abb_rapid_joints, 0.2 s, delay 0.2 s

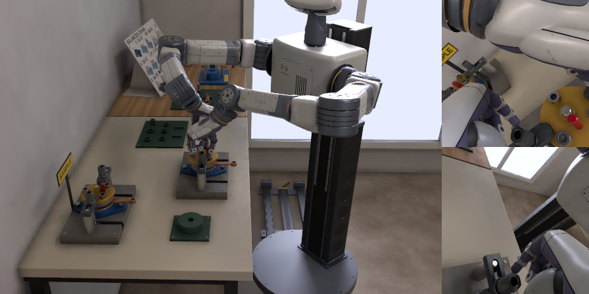R joints 97 28 -96 96 128 -106 -118, 417 -112 129, -1 0 -100, -99 -16 1, 18, tips 15 24 124, 15 70 125, 7 43 74, -10 40 66, -21 39 59. L joints 103 31 -102 115 70 -55 51, 500 -6 129, 1 0 -100, -75 66 -1, 18, tips 15 -24 124, 15 -70 125, 6 -43 74, -10 -40 66, -21 -39 59. Torso joints 644. Camera 1179 1046 842, -51 -71 -48, -81 59 -1
T_ROB_R: MoveAbsJ [97.0,28.2,-96.0,95.8,128.5,-105.8,-118.2], vmax, fine, tool0;
T_ROB_R: g_MoveTo 18.0;
T_ROB_R: Set_thumb [14.8,23.7,124.3];
T_ROB_R: Set_index [15.2,69.9,125.0];
T_ROB_R: Set_middle [6.6,43.4,74.3];
T_ROB_R: Set_ring [-9.9,40.0,65.8];
T_ROB_R: Set_little [-21.0,39.1,59.3];
T_ROB_L: MoveAbsJ [103.2,31.4,-101.5,114.5,69.7,-54.6,51.4], vmax, fine, tool0;
T_ROB_L: g_MoveTo 17.7;
T_ROB_L: Set_thumb [14.5,-23.9,124.4];
T_ROB_L: Set_index [15.2,-70.0,125.4];
T_ROB_L: Set_middle [6.4,-43.1,73.8];
T_ROB_L: Set_ring [-9.7,-40.1,66.0];
T_ROB_L: Set_little [-21.0,-39.1,59.3];
Set_torso [644.1];

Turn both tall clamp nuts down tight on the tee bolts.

T_ROB_R: MoveAbsJ [96.9,28.5,-96.1,95.8,128.8,-105.2,-117.0], vmax, fine, tool0;
T_ROB_R: g_MoveTo 12.1;
T_ROB_R: Set_thumb [14.8,28.7,124.3];
T_ROB_R: Set_index [15.2,66.9,125.0];
T_ROB_R: Set_middle [6.6,43.7,74.0];
T_ROB_R: Set_little [-21.2,39.2,59.2];
T_ROB_L: MoveAbsJ [103.3,31.6,-101.3,114.2,71.4,-54.3,49.0], vmax, fine, tool0;
T_ROB_L: g_MoveTo 10.9;
T_ROB_L: Set_thumb [15.5,-28.9,124.4];
T_ROB_L: Set_index [15.2,-65.0,125.4];
T_ROB_L: Set_middle [6.3,-43.4,73.1];
T_ROB_L: Set_ring [-9.8,-40.2,66.1];
T_ROB_L: Set_little [-21.5,-39.2,58.9];
